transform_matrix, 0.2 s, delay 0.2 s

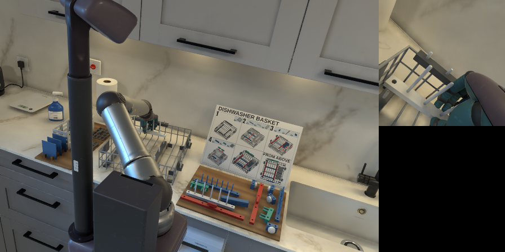R 701 326 78, 14 2 -99, 97 18 14, 13, tips 16 31 124, 21 59 126, 4 59 125, -13 58 122, -28 55 109. Base. Camera -632 -269 900, 85 23 -47, 33 -94 13
matrix: -0.185 0.973 0.140 0.701 0.983 0.184 0.023 0.326 -0.004 0.142 -0.990 0.078; gripper: 0.013; thumb: 0.016 0.031 0.124; index: 0.021 0.059 0.126; middle: 0.004 0.059 0.125; ring: -0.013 0.058 0.122; little: -0.028 0.055 0.109
base: 0.000 0.000 0.000

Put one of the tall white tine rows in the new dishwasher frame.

matrix: -0.185 0.972 0.144 0.702 0.983 0.183 0.029 0.327 0.002 0.147 -0.989 0.062; gripper: 0.000; thumb: 0.016 0.049 0.119; index: 0.020 0.049 0.122; middle: 0.004 0.056 0.123; ring: -0.013 0.055 0.121
